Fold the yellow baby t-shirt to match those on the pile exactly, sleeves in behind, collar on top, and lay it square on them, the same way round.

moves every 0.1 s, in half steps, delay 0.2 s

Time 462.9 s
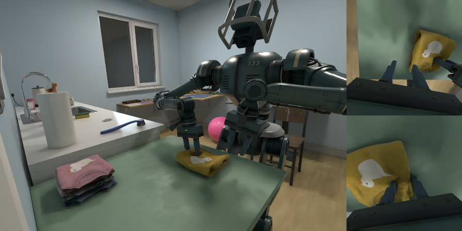C513 R518585417510599490431515571042e481534492 L551566386483597517432476569042e629523347

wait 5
R500504500
hold
hold
R500504500501500501495
hold
R500504500500500500493
R500504500
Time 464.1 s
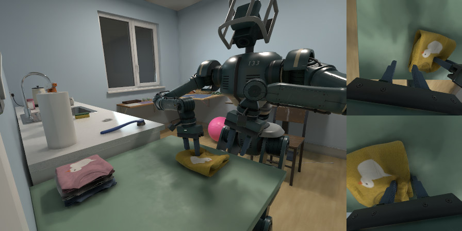C513 R518585417510599490431515571041e481534492 L551566386483597517432476569042e629523347

R501506499501500501496
hold
R501504499501500501495
hold
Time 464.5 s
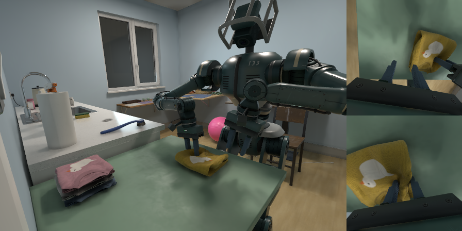C513 R518585417510599489431515571031e481534491 L551566386483597517432476570042e629523347

R501506499501500499496
hold
R501506499501500501495
hold
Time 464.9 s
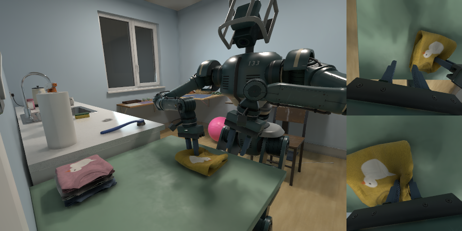C513 R518585417510599489431515571023e481534491 L551566386483597517432476569042e629523347

R501506499501500501495
R501506499
R501506499503500500495
hold
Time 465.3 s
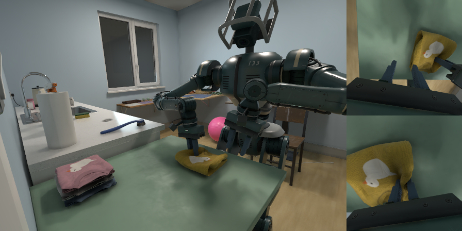C513 R519584416510599489431515571015e481534490 L551566386483597517432475569042e629523347

R501506499500500500494
R501506499500500500494
R503506500
hold
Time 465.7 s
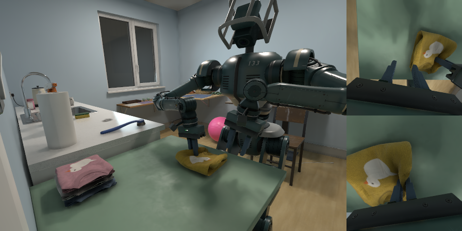C513 R519584416510599489431515571008e481534490 L551566386483597517432476570042e629523347

hold
hold
R501502499 L497500500
R501498499497500497500 L497502500
R500500500494500494500 L496502502499500499500
